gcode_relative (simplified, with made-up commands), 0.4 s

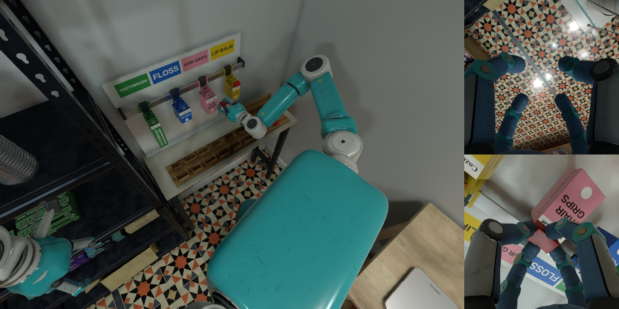R 531 -305 280, 96 -20 -22, 21 98 4, 22, tips 0 -17 122, 13 0 121, 0 19 122, -11 0 120. L 294 359 516, 1 0 -100, 0 -100 0, 48, tips 0 31 123, 30 0 124, 0 -30 124, -30 0 124. Base. Camera 61 186 976, 33 -39 -86, -75 -67 1

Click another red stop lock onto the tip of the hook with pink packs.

T1 G91 G1 X10.3 Y29.3 Z25.4 A-3.3 B-10.7 C0.8 S7.9
T1 M100 (middle) 0.0 1.0 -1.0
T1 M100 (ring) -0.1 0.0 1.1
T2 G91 G1 X0.0 Y0.0 Z0.0 A0.0 B0.0 C0.0 S48.0
